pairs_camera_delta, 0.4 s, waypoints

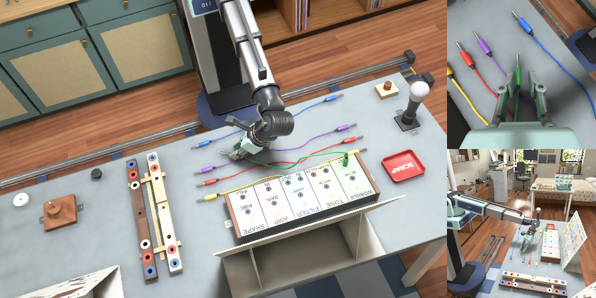R 42 5 1286, -45 32 83, 32 -81 48, 27. Base. Camera 1903, -14 -54 -83

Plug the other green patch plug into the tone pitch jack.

position x=+2 y=+2 z=+8 rotation rx=+0.2 ry=+0.1 rz=-0.2 grip=-26 | base forward=+0 left=-1 turn_left=+0.0
